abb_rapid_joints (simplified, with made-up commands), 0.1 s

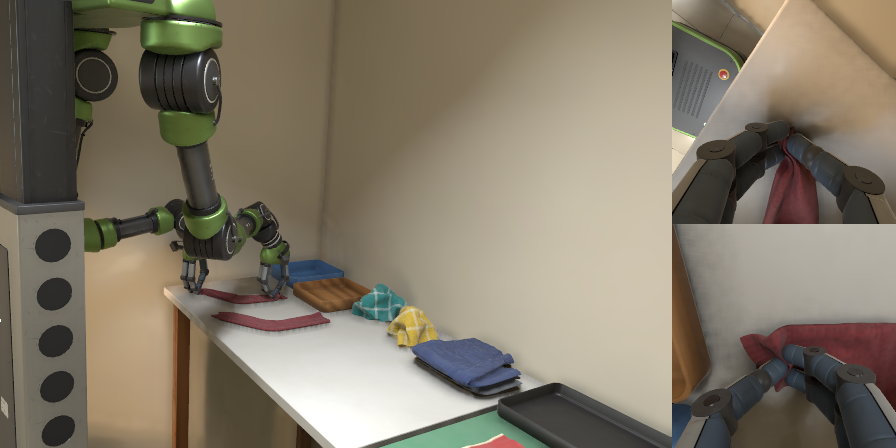R joints -37 22 71 -31 -67 -126, 562 83 820, 0 0 -100, -98 19 0, 0, tips 0 -6 146, 12 7 147, -12 7 148. L joints -2 -20 118 -17 -62 -154, 397 238 818, 0 0 -100, 93 36 0, 0, tips 0 11 147, 12 -5 147, -12 -5 148. Torso joints 655. Base. Camera -501 -1237 1376, 69 70 -20, 72 -69 6
T_ROB_R: MoveAbsJ [-37.5,22.0,71.0,-31.3,-67.2,-126.2], v10, fine, tool0;
T_ROB_R: g_MoveTo 0.0;
T_ROB_R: Set_thumb [0.0,-5.9,146.5];
T_ROB_R: Set_index [11.5,7.1,147.5];
T_ROB_R: Set_middle [-11.5,7.1,147.9];
T_ROB_L: MoveAbsJ [-2.0,-20.1,118.2,-16.7,-61.5,-153.5], v10, fine, tool0;
T_ROB_L: g_MoveTo 0.0;
T_ROB_L: Set_thumb [0.0,10.8,146.6];
T_ROB_L: Set_index [11.5,-4.7,147.3];
T_ROB_L: Set_middle [-11.5,-5.3,148.1];
Set_torso [654.6];
Set_base [0.0,0.0,0.0];

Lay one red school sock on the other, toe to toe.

T_ROB_R: MoveAbsJ [-37.6,20.8,76.4,-30.6,-70.7,-128.3], v300, fine, tool0;
T_ROB_R: Set_thumb [0.0,5.9,141.3];
T_ROB_R: Set_index [11.5,-2.1,143.4];
T_ROB_R: Set_middle [-11.5,-2.6,143.8];
T_ROB_L: MoveAbsJ [-3.0,-20.5,121.8,-17.0,-64.9,-153.5], v150, fine, tool0;
T_ROB_L: Set_thumb [0.0,-1.8,141.7];
T_ROB_L: Set_index [11.5,3.7,143.6];
T_ROB_L: Set_middle [-11.5,4.9,144.0];
Set_base [0.0,-0.2,0.0];
